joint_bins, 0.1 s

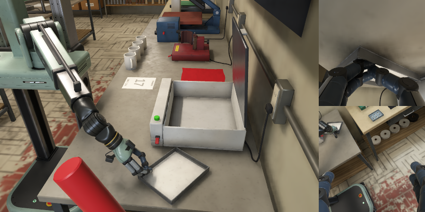R joints -1 113 112 38 -98 43, 578 -7 414, 16 61 -77, 88 -45 -17, 126, tips 0 -75 146, 12 74 147, -12 74 147. L joints 43 71 118 -39 -49 -22, 423 672 27, 0 64 -76, -100 0 0, 0, tips 0 1 141, 12 -2 145, -12 -3 144. Torso joints 661. Camera 1054 824 692, -84 -13 -53, -13 99 -3

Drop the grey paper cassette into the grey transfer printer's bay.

128 128 128 128 128 128 255 128 128 128 128 128 128 128 128 128 126 127 125 127 127 131 0 128 128 128 128 128 128 128 128 128 128
